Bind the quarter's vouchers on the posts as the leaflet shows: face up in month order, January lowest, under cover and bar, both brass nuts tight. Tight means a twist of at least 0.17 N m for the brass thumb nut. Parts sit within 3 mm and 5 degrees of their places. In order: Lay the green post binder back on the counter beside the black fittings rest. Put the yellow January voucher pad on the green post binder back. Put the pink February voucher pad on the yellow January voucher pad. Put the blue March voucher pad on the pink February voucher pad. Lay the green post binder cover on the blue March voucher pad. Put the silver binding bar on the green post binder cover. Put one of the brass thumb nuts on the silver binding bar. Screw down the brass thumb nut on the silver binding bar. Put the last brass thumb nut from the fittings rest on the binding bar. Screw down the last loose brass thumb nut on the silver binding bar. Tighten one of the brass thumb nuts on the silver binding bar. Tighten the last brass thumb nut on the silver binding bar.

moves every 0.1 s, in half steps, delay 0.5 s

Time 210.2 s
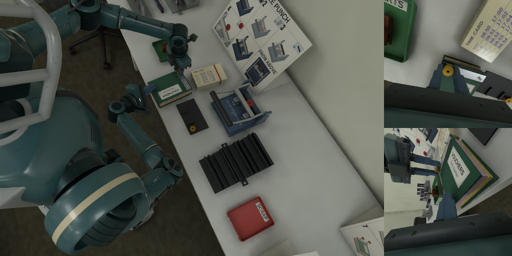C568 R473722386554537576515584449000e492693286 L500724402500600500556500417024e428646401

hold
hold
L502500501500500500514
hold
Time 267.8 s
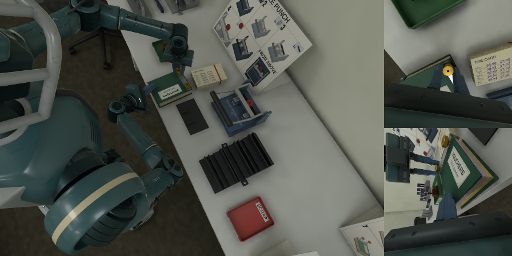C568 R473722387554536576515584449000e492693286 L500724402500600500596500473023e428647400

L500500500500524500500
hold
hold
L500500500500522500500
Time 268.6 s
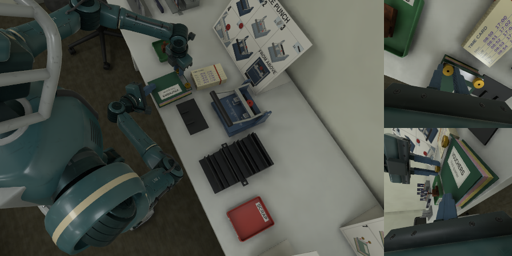C568 R473722387554537576515584449000e492693286 L500724402500600500566500425023e428646401

L500502500500520500500
L502502501502510501500
hold
L500500500500502500500
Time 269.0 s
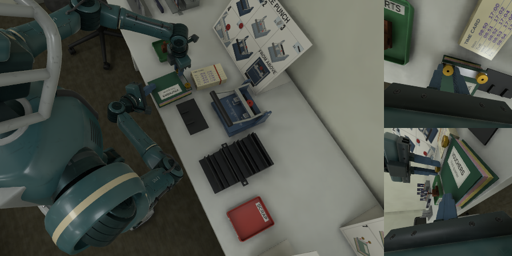C568 R473722387554537576515584449000e492693286 L500724402500600500544500410024e428646401

hold
hold
L500502500500502500514
L500502500500502500513
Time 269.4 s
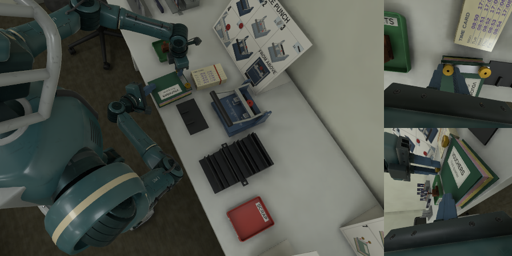C568 R473722387554536576515584449000e492693286 L500724402500600500532500405024e428646400

hold
L500500503
L500496503
L500480500500498500500e501482506
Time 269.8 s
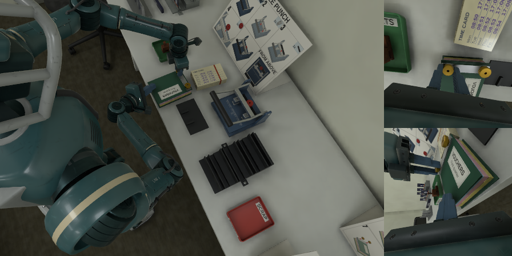C568 R473722387554537576515584449000e492693286 L500724402500600500532500405024e428646401

L504464495500492500500
L510460483500470500500
L518468466500446500500
L525480456500432500500
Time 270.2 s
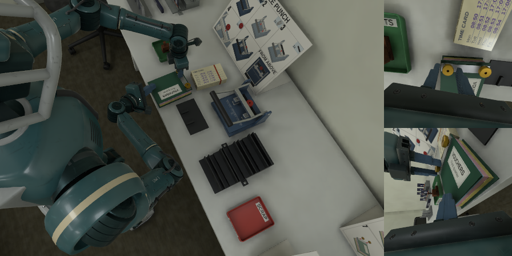C568 R473722387554536576515584449000e492693286 L500724402500600500531500405037e428646401

L526492455500426500500
L524502453500422500500e527502480
L526508455500424500500e529504477
L523522462500436500500e525512476
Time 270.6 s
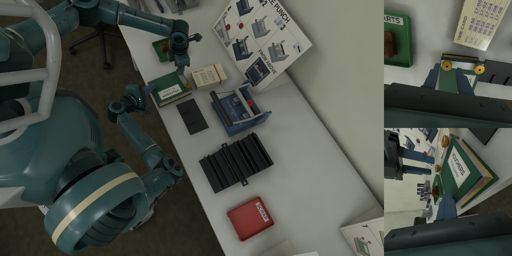C568 R473722387554536576515584449000e492692286 L501717400500600500546500411037e429642401

L516536472500450500500
L507540483501472498500
L504534495501492498463
L500522500
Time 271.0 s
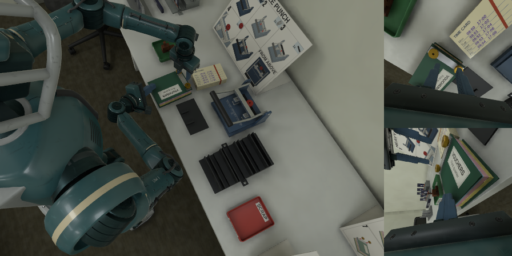C568 R473722387554536576515584449000e492693286 L507715389500600500586500449037e435642397

hold
L500500503498500499500
hold
hold
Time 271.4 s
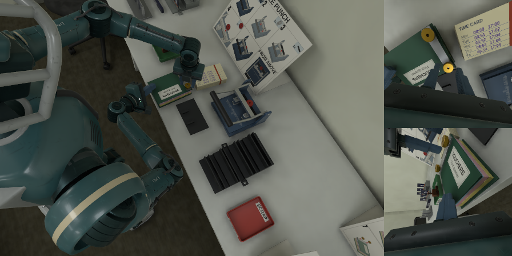C568 R473722387554536576515584449000e492693286 L510722384500600501597500477037e438647393

L502500501500500500500
hold
hold
L502500501500534500500
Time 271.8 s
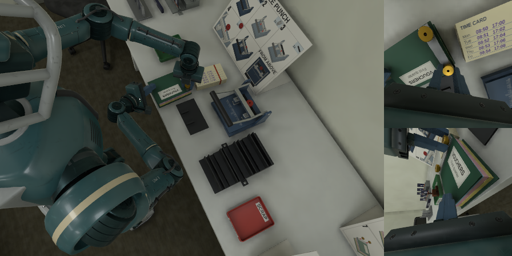C568 R473722387554536576515584449000e492693286 L509724384500600500597500476024e437647393

L502500501500570500500
L500500500500584500500
L500500500499586502500e503492500
L500500500499586502500
L500500500502584501500
L500500500500578500500
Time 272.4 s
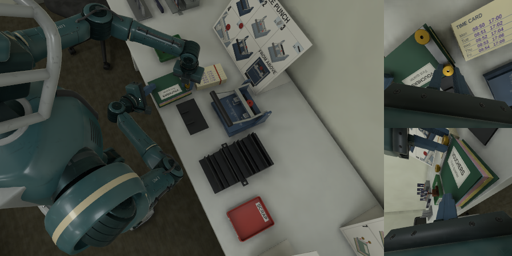C568 R473722387554536576515584449000e492693286 L509724384500600500589500454024e437648393

L500500500500566500500
L500500500500540500500
hold
hold
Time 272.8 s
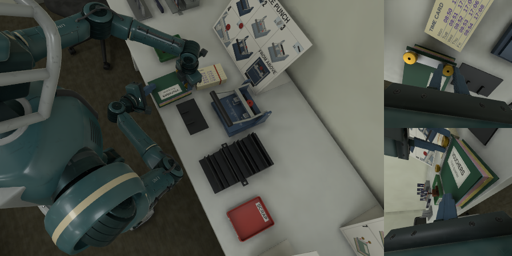C568 R473722387554536576515584449000e492692286 L509724384500600500545500411023e438647393

L500500500502502501514
hold
hold
hold
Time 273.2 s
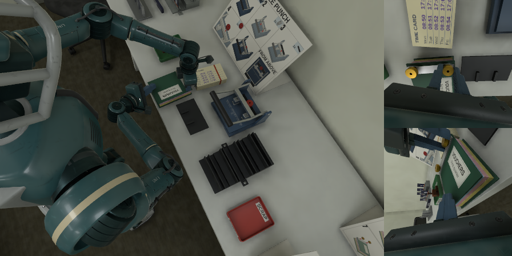C568 R473722387554536576515584449000e492693286 L509724384500600500517500401024e437647393

hold
hold
R502494497 L502484501
R502476497 L499466502e497478510
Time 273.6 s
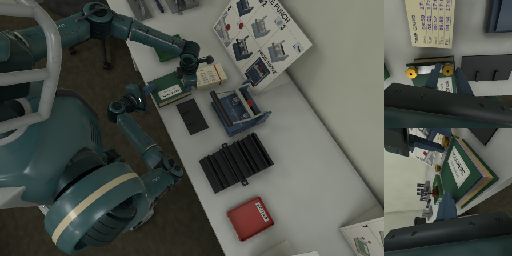C568 R473722387554536576515584449000e492693286 L509724384500600501516500401038e438647393

R498452499 L494448501e491464518
R494440501 L487438500
R486438502 L476436505499500502500
R477444501500500500540e479504505 L468444506497500500522
R477456501501500498540e473508503 L466458505
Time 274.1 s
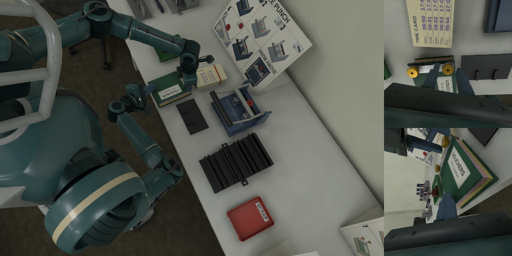C568 R473720386554537576515584448000e492692286 L510720384500600501516501401038e437644394

R480470500501500498540e481502506 L475468504
R490484500500500500540e492500507 L486484502
R497496500500500500540
hold
